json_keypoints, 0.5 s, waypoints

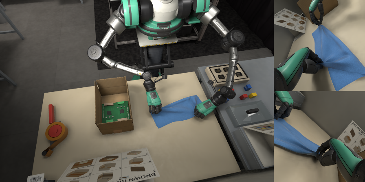R 530 -120 841, 28 3 -96, 95 13 28, 0, tips 17 45 122, 22 60 125, 5 58 125, -12 53 121, -27 56 109. L 578 135 816, 0 0 -100, -24 97 0, 0, tips 13 -42 124, 22 -53 126, 2 -50 125, -13 -47 122, -27 -49 110. Base. Camera 886 -307 1711, -50 9 -86, 17 99 0
{"right": {"points": [496.8, -123.5, 956.2, 520.3, -121.2, 838.1, 539.3, -118.5, 843.6], "thumb": [17.0, 44.8, 121.7], "index": [21.6, 59.5, 125.1], "middle": [4.8, 57.9, 124.6], "ring": [-12.2, 52.8, 121.5], "little": [-27.2, 55.6, 109.5]}, "left": {"points": [578.3, 134.4, 936.0, 576.0, 144.3, 816.0, 580.9, 124.9, 816.0], "thumb": [13.2, -41.7, 124.4], "index": [22.0, -52.6, 126.4], "middle": [1.6, -49.5, 125.1], "ring": [-12.6, -46.8, 122.0], "little": [-27.3, -48.5, 109.6]}, "base": [0.0, 0.0, 0.000]}

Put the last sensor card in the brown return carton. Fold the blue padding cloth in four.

{"right": {"points": [497.3, -123.5, 955.9, 520.7, -121.2, 837.8, 539.7, -118.5, 843.3], "thumb": [20.5, 74.9, 103.8], "index": [19.8, 38.1, 115.7], "middle": [4.5, 47.9, 120.2], "ring": [-12.2, 53.2, 121.5], "little": [-27.3, 55.5, 109.5]}, "left": {"points": [550.8, 123.4, 1003.2, 548.4, 133.4, 883.2, 553.3, 114.0, 883.2], "thumb": [20.6, -82.4, 101.4], "index": [18.2, -26.2, 113.3], "middle": [5.2, -38.0, 118.6], "ring": [-12.6, -47.2, 122.0], "little": [-27.3, -48.4, 109.6]}, "base": [0.0, 0.1, 0.000]}
